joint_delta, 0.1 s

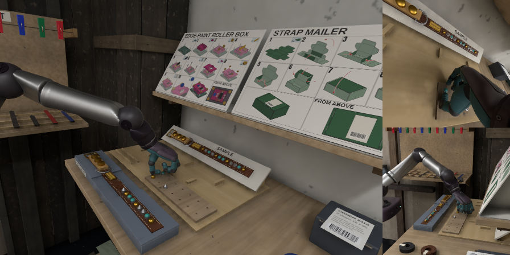R joints -41 55 -76 93 -109 -42 153, 633 -83 16, 0 0 -100, 90 -43 0, 11, tips 17 28 106, 18 65 107, 6 43 74, -10 40 66, -21 39 60. Torso joints 566. Base. Camera 207 -605 402, 69 66 -30, 71 -70 8

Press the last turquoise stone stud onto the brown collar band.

R500501502501502502499499t500500500i500500500m500500500r500500499l501500499 B500500500
